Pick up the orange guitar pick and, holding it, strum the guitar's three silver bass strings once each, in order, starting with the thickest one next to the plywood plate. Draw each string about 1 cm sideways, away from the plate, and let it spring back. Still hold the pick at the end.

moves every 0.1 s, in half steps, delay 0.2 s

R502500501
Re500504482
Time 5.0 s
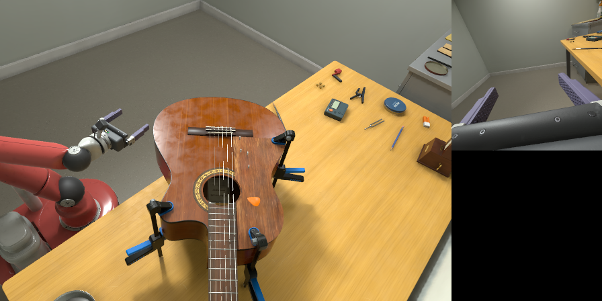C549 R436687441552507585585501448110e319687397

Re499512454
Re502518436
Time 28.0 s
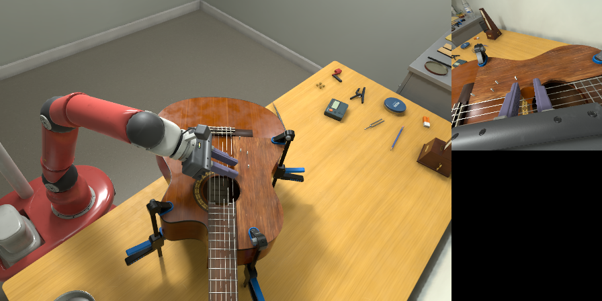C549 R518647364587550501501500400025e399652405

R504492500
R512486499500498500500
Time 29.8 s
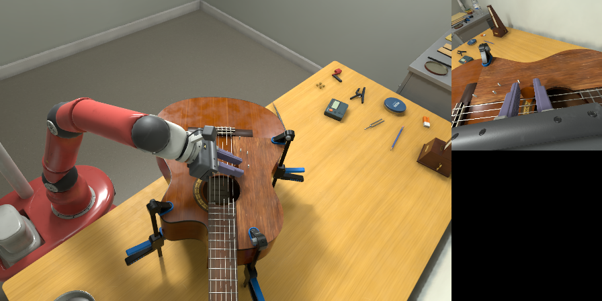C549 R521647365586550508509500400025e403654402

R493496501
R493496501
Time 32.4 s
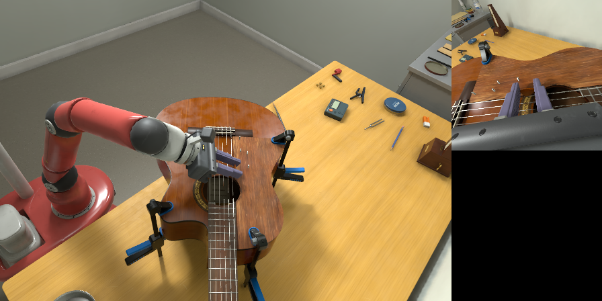C549 R520648365586550509510500400025e402654403

R502500501
hold
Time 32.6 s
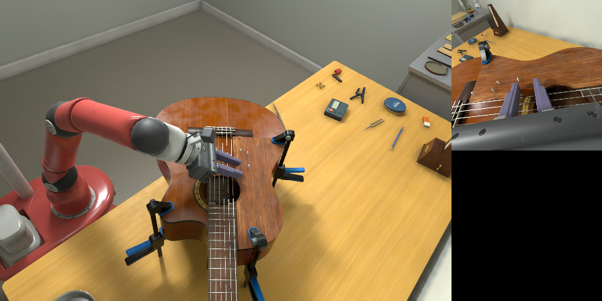C549 R521648365586550509510500400025e403654403

hold
hold
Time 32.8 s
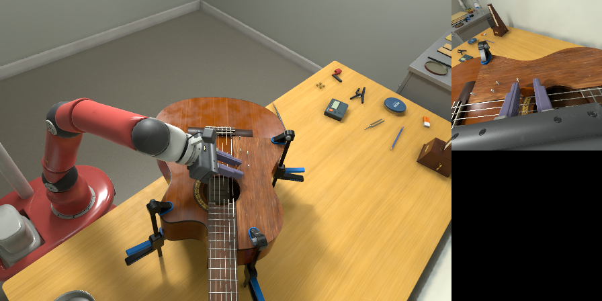C549 R521648365586550509510500400025e403654402

hold
R497494501501500498490
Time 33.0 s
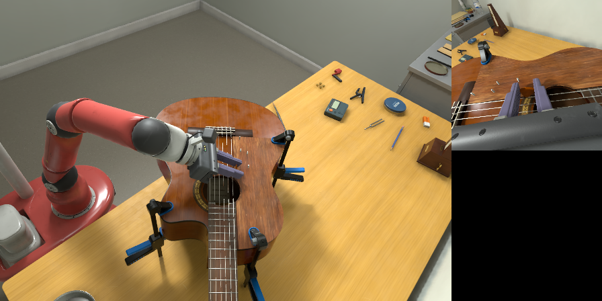C549 R521648365586550509510500400025e403654402

R498488499
R499488484
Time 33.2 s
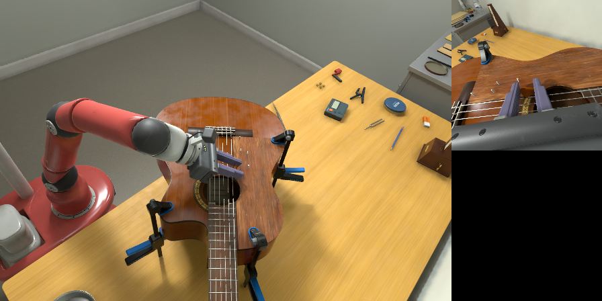C549 R521648365586550509510500400025e403654402

R502492470500502500500
R504496454
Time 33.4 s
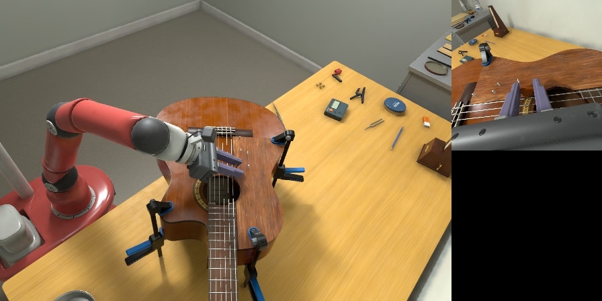C549 R521647365586550509510500400024e403654402

R502496449498504499500
R500500448
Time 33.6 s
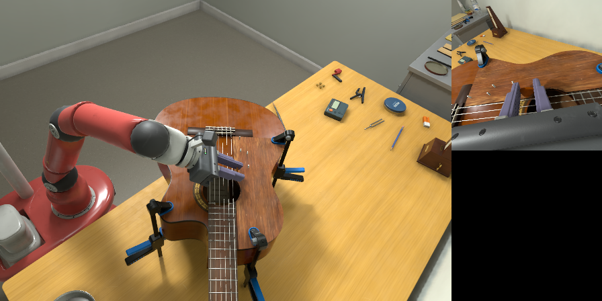C549 R521647361586550508509501400024e405655400

R500500457500504500500
R496500469
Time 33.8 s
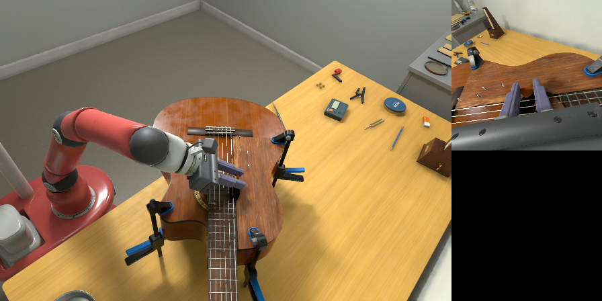C549 R522647355586550507508500400024e408657397

R494502481
R489500490
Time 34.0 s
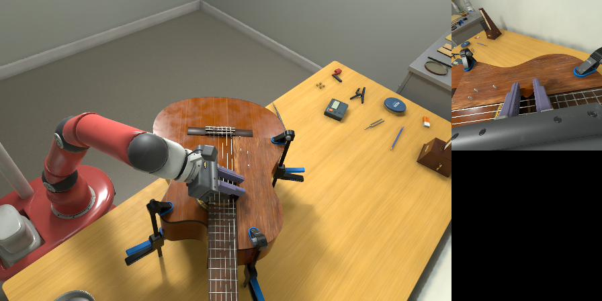C549 R522647351586550506507500400024e410659394

R488500496
R489500499
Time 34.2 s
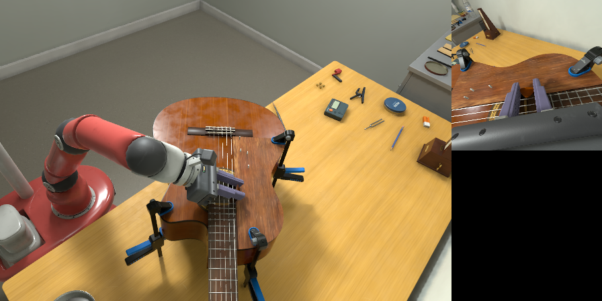C549 R521647349586550506507500400024e410659393

R492502503
R493502501
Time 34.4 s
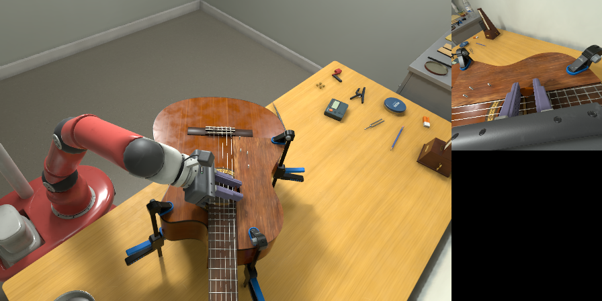C549 R520647349586550506507500400024e409659393

R493502501
R491500500
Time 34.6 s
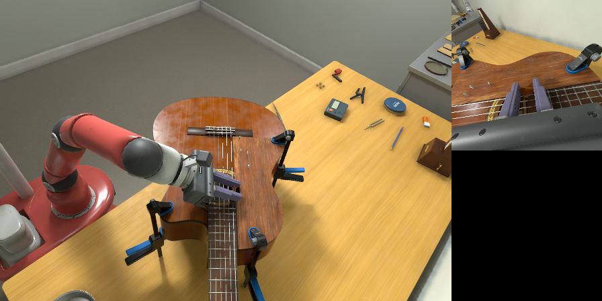C549 R520648349586550506507500400024e408658394

R490498502
R490498502
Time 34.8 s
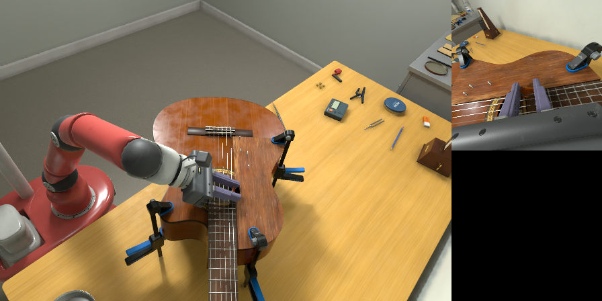C549 R519648349586550506507500400024e408658394

R491498500
R489498499
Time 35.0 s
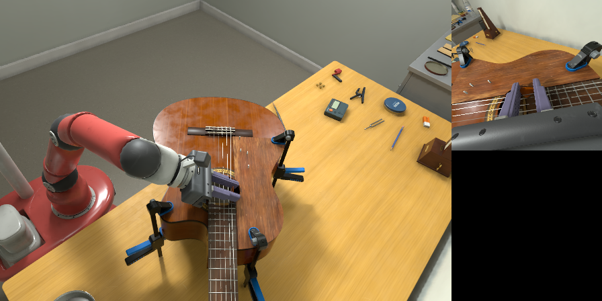C549 R518648349586550506507500400024e407657395

R489498499
R491498500
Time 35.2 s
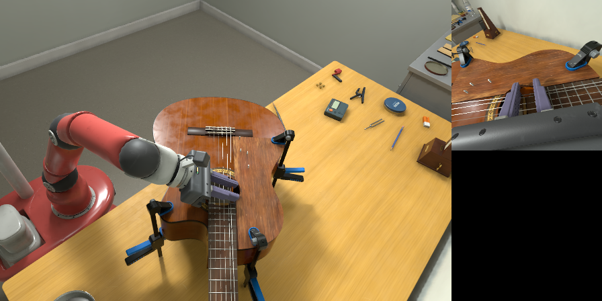C549 R518648349586550506507500400024e407657395

hold
hold
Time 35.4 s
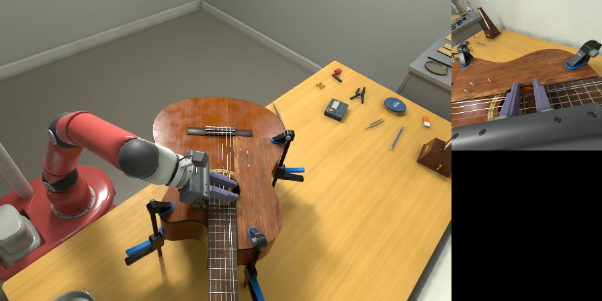C549 R518648349586550506507500400024e406657395

R496488500
R497480501
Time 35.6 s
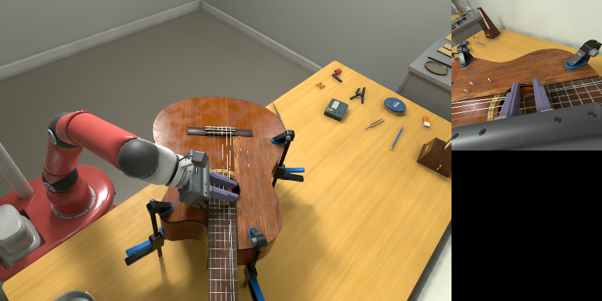C549 R518648349586550506506500400024e406657395

R500474500
R504476500
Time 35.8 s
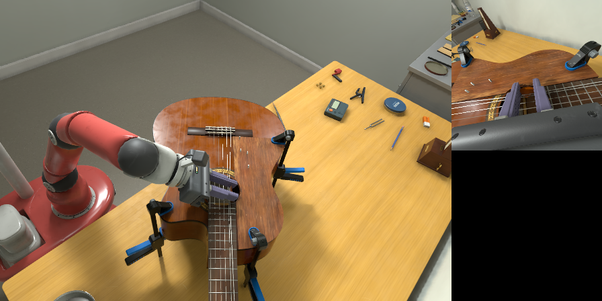C549 R518647349586550506506500400024e406657395

R504488500
R502502501
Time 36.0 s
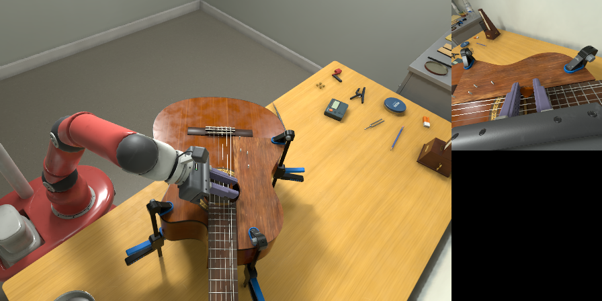C549 R518644349586550506506500400024e408658394

R499512502
R496518503
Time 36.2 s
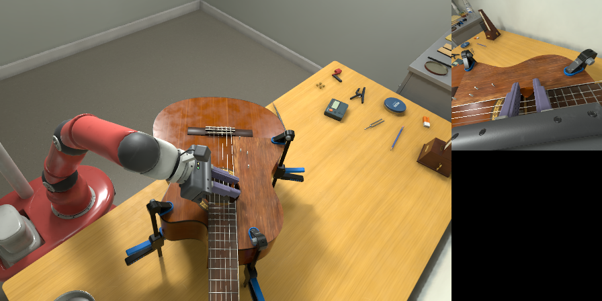C549 R518644349586550506507500400024e410659392

R495514502
R493508501
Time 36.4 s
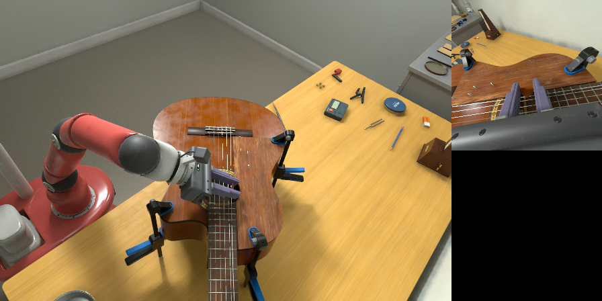C549 R518645349586550506507500400024e409659393

R491504500
R491504500
